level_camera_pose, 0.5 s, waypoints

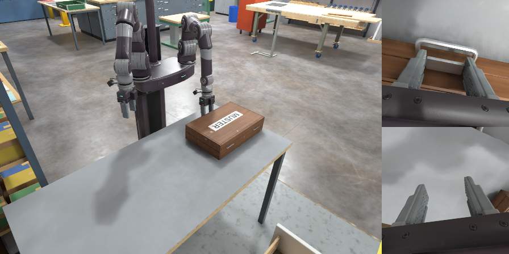R -285 609 1006, 0 100 0, 27 1 96, 60. L 116 817 1335, 5 99 -13, 72 6 69, 60. Base. Camera 893, 1 57 82, 100 -1 0
R429652502500600500527501596060 L529704584505599487572506569060 B500500500

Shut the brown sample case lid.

L529704584505599487572506569050
